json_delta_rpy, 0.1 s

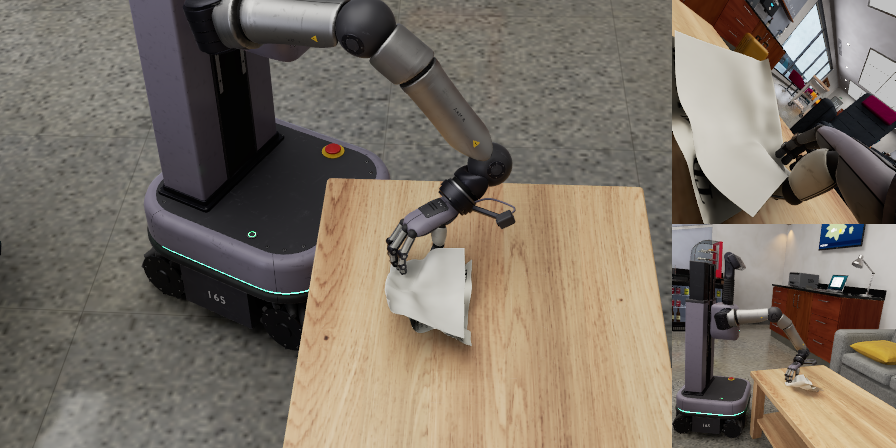R 483 -253 448, -7 -33 -94, -58 -75 31, 28, tips 14 19 104, 17 60 106, 4 60 105, -11 60 102. Camera 1108 -1379 1699, -42 61 -67, 85 53 -5

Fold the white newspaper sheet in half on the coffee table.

{"arm": {"position": {"x": -0.6, "y": 0.0, "z": 0.1}, "grip": 0.41, "thumb": {"thumb_x": -0.4, "thumb_y": -1.2, "thumb_z": 0.3}}}
